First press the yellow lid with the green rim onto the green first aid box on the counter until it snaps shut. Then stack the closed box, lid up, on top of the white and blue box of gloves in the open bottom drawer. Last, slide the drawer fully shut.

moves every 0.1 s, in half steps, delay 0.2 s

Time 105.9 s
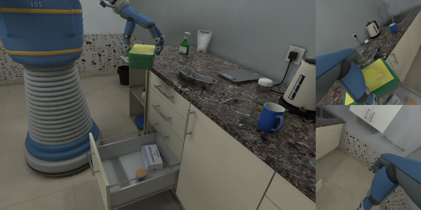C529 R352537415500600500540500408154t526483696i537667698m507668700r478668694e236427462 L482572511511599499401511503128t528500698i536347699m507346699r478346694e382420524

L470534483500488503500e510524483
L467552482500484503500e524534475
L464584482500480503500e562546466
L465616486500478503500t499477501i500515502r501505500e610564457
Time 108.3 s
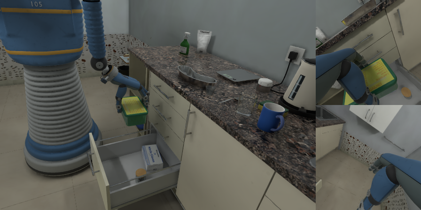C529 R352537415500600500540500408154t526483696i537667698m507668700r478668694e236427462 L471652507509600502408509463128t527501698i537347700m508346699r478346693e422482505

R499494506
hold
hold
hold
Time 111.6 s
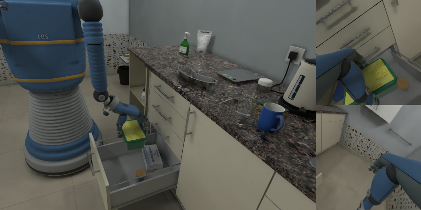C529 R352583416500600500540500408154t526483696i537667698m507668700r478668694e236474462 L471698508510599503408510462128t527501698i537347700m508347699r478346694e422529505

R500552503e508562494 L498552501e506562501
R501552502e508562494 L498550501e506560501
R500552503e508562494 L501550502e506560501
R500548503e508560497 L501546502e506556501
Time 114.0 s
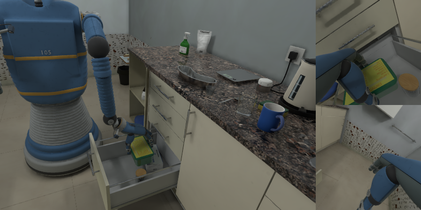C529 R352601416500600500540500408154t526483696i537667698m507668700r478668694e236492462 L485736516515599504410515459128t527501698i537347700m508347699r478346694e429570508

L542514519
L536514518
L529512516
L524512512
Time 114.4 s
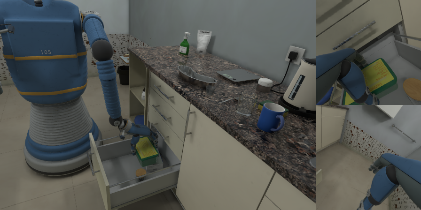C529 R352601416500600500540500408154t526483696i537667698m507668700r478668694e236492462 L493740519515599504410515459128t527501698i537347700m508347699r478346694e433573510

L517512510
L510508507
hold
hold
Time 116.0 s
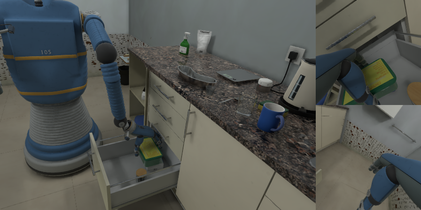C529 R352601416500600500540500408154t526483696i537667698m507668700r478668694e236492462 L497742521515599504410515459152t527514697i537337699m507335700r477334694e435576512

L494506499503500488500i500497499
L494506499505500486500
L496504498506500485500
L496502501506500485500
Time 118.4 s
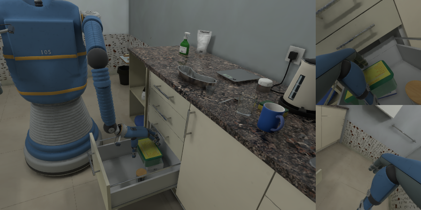C529 R352601416500600500540500408154t526483696i537667698m507668700r478668694e236492462 L493740519532594512415534461154t527518696i537333698m507332700r478331694e425583510

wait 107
L482492493498502501500
L464488485498504504500e480486490
L440482473497508510500e466472481
L421478464497512512500e462462479
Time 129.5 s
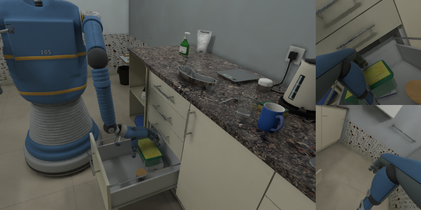C529 R352601416500600500540500408154t526483696i537667698m507668700r478668694e236492462 L492739518531594511414533461154t527518696i537333698m507332700r477331694e424582509

L410476460496514515500e458454477
L400476457498518517500e456450478
L397478460496520518500e476450485
L394478459497522520500e496450491
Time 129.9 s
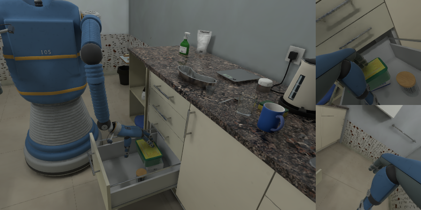C529 R352601416500600500540500408154t526483696i537667698m507668700r478668694e236492462 L478736512525597507409526467154t527518696i537333698m507332700r478331694e417575505

R500496503 L396480458494524519500
L399490458496524521500e508464497
L419514468496520518500e521496504
L444542479496516515500e531530512
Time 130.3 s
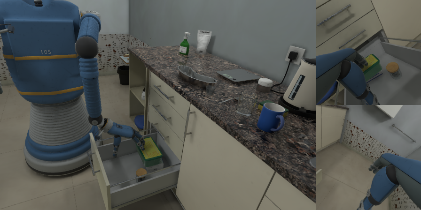C529 R352601416500600500540500408154t526483696i537667698m507668700r478668694e236492462 L461734505516599502404516479154t527518696i537333698m507332700r478331694e414567503

L474566492497510510500e524558515
L494574499498508507500
L512556509
L528532514
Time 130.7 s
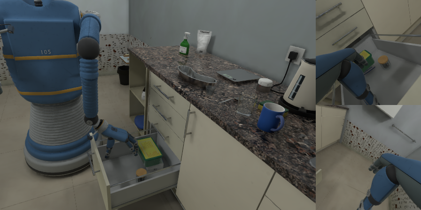C529 R352601416500600500540500408154t526483696i537667698m507668700r478668694e236492462 L454742502510599500401510486154t527518696i537333698m507332700r478331694e417572505

L535512516
L537502520498500501500
L536500518
L535498516
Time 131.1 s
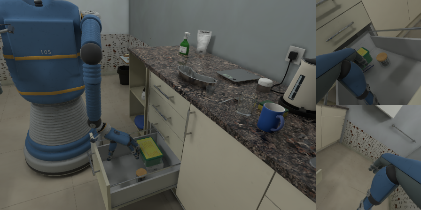C529 R352601416500600500540500408154t526483696i537667698m507668700r478668694e236492462 L458747504509600499401509487154t527518696i537333698m507332700r478331694e420576506

L532498516r501500500
L529498516
L521498512
L513498508
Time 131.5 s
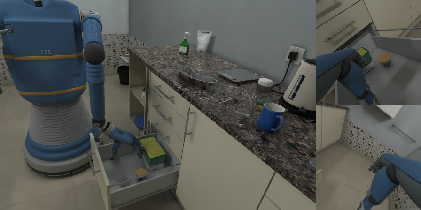C529 R352601416500600500540500408154t526483696i537667698m507668700r478668694e236492462 L463747506509600499401509487154t527517696i537333698m507332700r478331694e423576507

Lr500500499
hold
Lr499499499
hold
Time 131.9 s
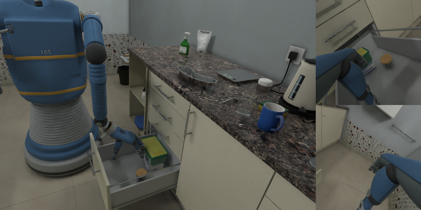C529 R352601416500600500540500408154t526483696i537667698m507668700r478668694e236492462 L465747507509600499401509487154t527517696i537333698m507332700r479332693e424576508

Lr499499500
hold
hold
hold
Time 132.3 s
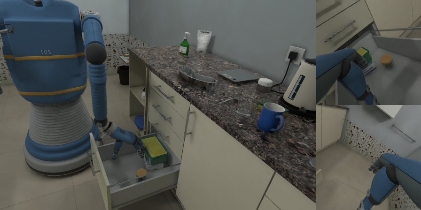C529 R352601416500600500540500408154t526483696i537667698m507668700r478668694e236492462 L465747507509600499401509487154t527517696i537333698m507332700r478332693e424577508

hold
hold
Lr500499501
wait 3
Lr500501500
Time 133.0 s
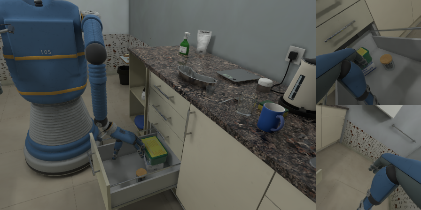C529 R352601416500600500540500408154t526483696i537667698m507668700r478668694e236492462 L465747507509600499401509487154t527517696i537333698m507332700r478331694e424576508

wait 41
L489480496
L480458490
L474424489
L478398491
L486376495e488382484
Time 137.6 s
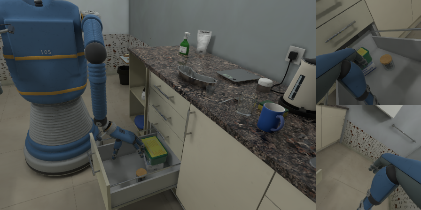C529 R352601416500600500540500408154t526483696i537667698m507668700r478668694e236492462 L463744506509600499401509487154t527517696i537333698m507332700r478331694e423572506

L490362497
L494356499
L492352496
L478360487503502500500
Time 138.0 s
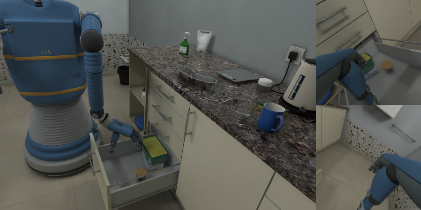C529 R352601416500600500540500408154t526483696i537667698m507668700r478668694e236493463 L461725505509600498401509487154t527517696i537333698m507332700r478331694e421552504

L456374471
L427406452504506499500e465420504
L404440435505506496500e469460498
L386474425506508495500e466500491
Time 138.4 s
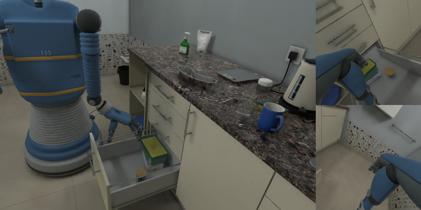C529 R352601416500600500540500408154t526483696i537667698m507668700r478668694e236493463 L457704502509600499401509488154t527517696i537333698m507332700r478331694e416532505

L377498420506508495500e482532489
L374510419505510496500e480546487
L376514418503510498500e493562488
L376514418503510498500e500568490
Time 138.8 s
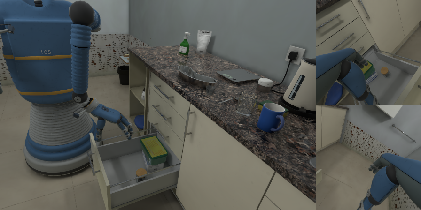C529 R352601416500600500540500408154t526483696i537667698m507668700r478668694e236492462 L440699491513599502401513492154t527517696i537333698m507332700r478331694e411533504

L376514418502510499500e497576490
L375514416502510499500e490582490
L378514417502510499500e483588490
Re508504494 L378514417502510499500e480596493
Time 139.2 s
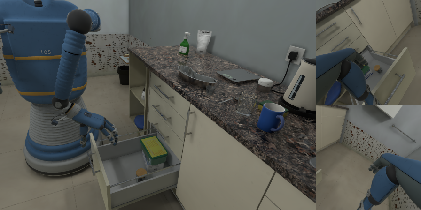C529 R352601416500600500540500408154t526483696i537667698m507668700r478668694e236492462 L421701478516599504401516498154t527517696i537333698m507332700r478331694e409543502

L379518418502510499500e478604497
L380528420500510500500e473624500
L385544424500508500500e469648508
L402572436497506500500e458662517
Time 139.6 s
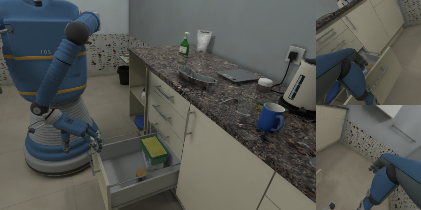C529 R352601416500600500540500408154t526483696i537667698m507668700r478668694e236492462 L402703464519598507402519503154t527517696i537333698m507332700r478331694e404559501

L422598449497506500500e449670528
L446618468e448664537
L467624482e447646542
L482608493e461620542
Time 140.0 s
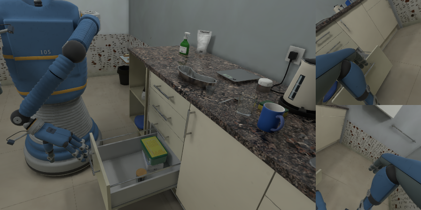C529 R352601416500600500540500408154t526483696i537667698m507668700r478668694e236492462 L387714454521597509402520506154t527517696i537333698m507332700r478331694e396584504

L492584499e476596538
L496550501e490562527
hold
hold
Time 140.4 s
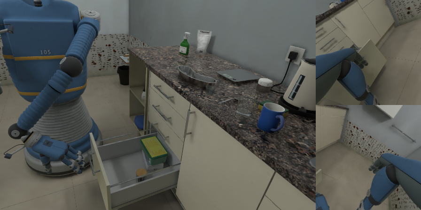C529 R352601416500600500540500408154t526483696i537667698m507668700r478668694e236492462 L383731452521597508402520507154t527517696i537333698m507332700r478331694e390600510

hold
hold
hold
hold
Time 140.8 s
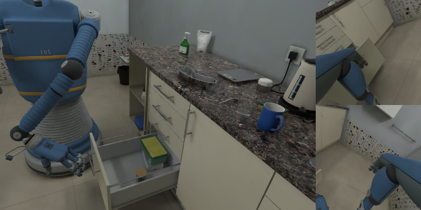C529 R352601416500600500540500408154t526483696i537667698m507668700r478668694e236492462 L383733452520598506402520507154t527517696i537333698m507332700r478331694e391601510

hold
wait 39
L517496510
L532496516
L547498522
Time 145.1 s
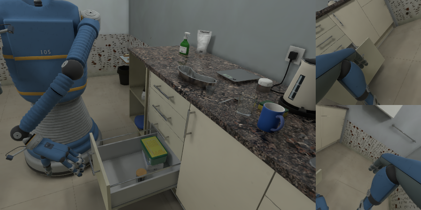C529 R352601416500600500540500408154t526483696i537667698m507668700r478668694e236492462 L383733452520598506402520507154t527517696i537333698m507332700r478331694e391601510

L552498526
L560498533
L572496536
L592498546r499496498
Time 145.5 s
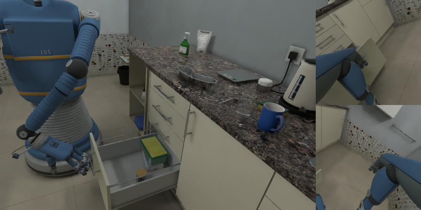C529 R352601416500600500540500408154t526483696i537667698m507668700r478668694e236492462 L390733456520598505402520507154t527517696i537333698m507332700r479335695e399598509

L607498552r498495498
L616496558
L620496560r499495498
L623496560r499495498
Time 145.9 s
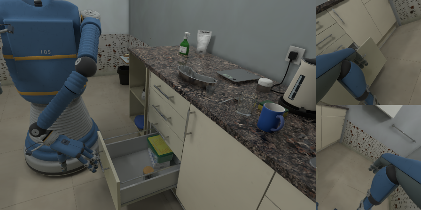C529 R352601416500600500540500409154t526483696i537667698m507668700r478668694e236492462 L405733463520598505402520507154t527517696i537333698m507332700r478334694e413594510

L623496560r499495499
L621496562e594482529
L621498562
L621498562
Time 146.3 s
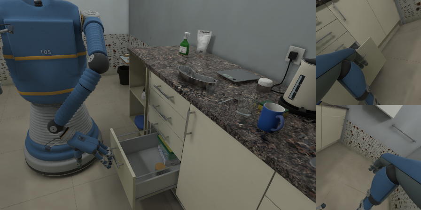C529 R352601416500600500540500408154t526483696i537667698m507668700r478668694e236492462 L424733472520598505402519507154t527517696i537333698m507332700r478331693e429589513

L620498560
L620498560
L618496561
L620496560r500499500
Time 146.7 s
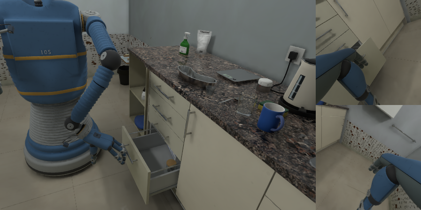C529 R352601416500600500540500408154t526483696i537667698m507668700r478668694e236492462 L442733482520598505402519507154t527517696i537333698m507332700r477330693e444585519

L621496562
L618498561e570486547
L617498560r500499499e571484552
L609498556r500499499
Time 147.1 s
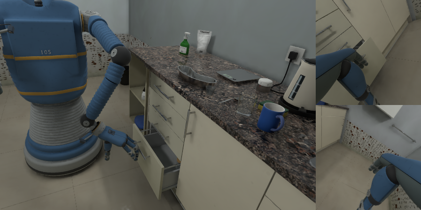C529 R352601416500600500540500409154t526483696i537667698m507668700r478668694e236492462 L461733491520598506402519507154t527518696i537333698m507332700r478331694e456581526

L598496551
L578496541
L560496533
L545496524r500501501
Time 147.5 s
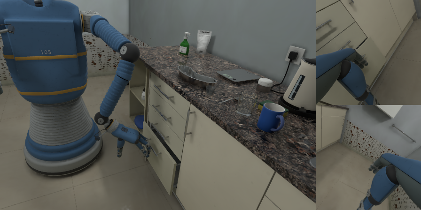C529 R352601416500600500540500408154t526483696i537667698m507668700r478668694e236492462 L477733499519598506402519507154t527518696i537333698m507332700r478330693e466578533

L537496520
L532496516
L528496514r500501500
L521496512
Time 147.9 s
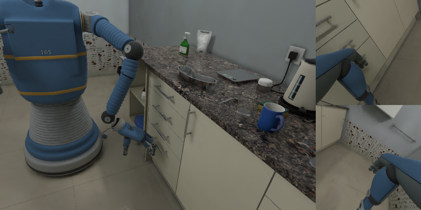C529 R352601416500600500540500408154t526483696i537667698m507668700r478668694e236492462 L484733502519598506402519507154t527518696i537333698m507332700r479332694e469577536

Lr498495499
Lr497492498
Lr497489497
R500498503 Lr496488497
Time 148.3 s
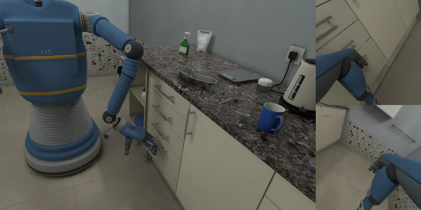C529 R352601416500600500540500408154t526483696i537667698m507668700r478668694e236492462 L485733503521598506402520508154t527518696i537333698m507332700r480339696e469577536

Lr496486496
Lr495484496
Lr494483495
R498496501 L506498505r494482495
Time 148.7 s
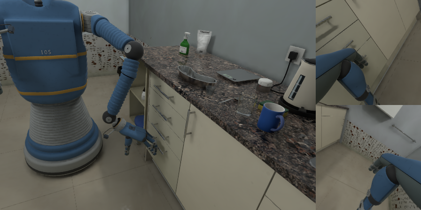C529 R352601416500600500540500409154t526483696i537667698m507668700r478668694e236492462 L485733503521598506402520508154t527517696i537333698m507332700r480339695e469577536

L498498501r493481494
L486494495r493481494
L474486489r494481494
L460472483
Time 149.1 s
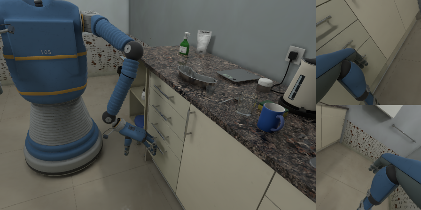C529 R352601416500600500540500409154t526483696i537667698m507668700r478668694e236492462 L484734502520598506402520508154t527518696i537333698m507332700r478333694e468577536

L442462473r496488496e482488479
R498496501 L429454466r498492497
R498498501 L417456460r502506502
L423460460r504512504
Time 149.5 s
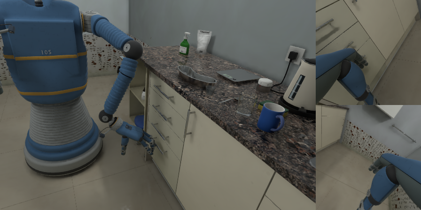C529 R352601416500600500540500409154t526483696i537667698m507668700r478668694e236492462 L477729499520598505402519507154t527518696i537333698m507332700r473317689e466575533

L433466468r504512504
L452474479r503507502
R500496503 L470484487
hold
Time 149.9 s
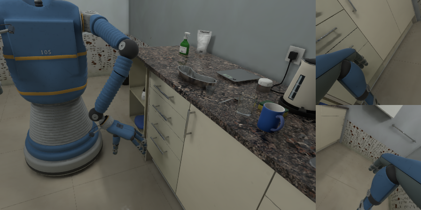C529 R352601416500600500540500408154t526483696i537667698m507668700r478668694e236492462 L466724494520598506402520507154t527518696i537333698m507332700r477330693e461573528

hold
hold
hold
hold
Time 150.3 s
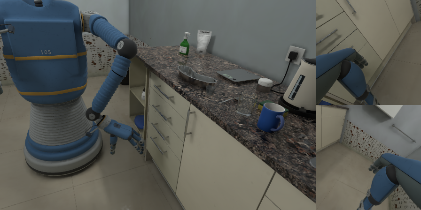C529 R352601416500600500540500408154t526483696i537667698m507668700r478668694e236492462 L464723493520598506402520507154t527517696i537333698m507332700r478331693e461572527

hold
hold
L498496501
hold
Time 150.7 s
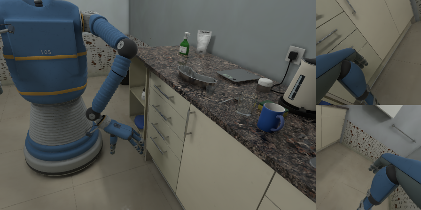C529 R352601416500600500540500408154t526483696i537667698m507668700r478668694e236492462 L464723493520598506402520507154t527517696i537333698m507332700r478331693e461572527

hold
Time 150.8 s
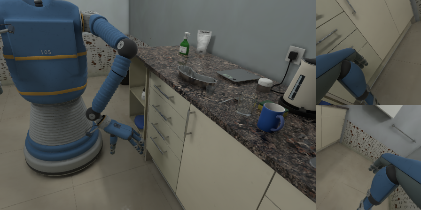C529 R352601416500600500540500408154t526483696i537667698m507668700r478668694e236492462 L464723493520598506402519507154t527517696i537333698m507332700r478331693e461572527

hold
hold
hold
hold
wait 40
done
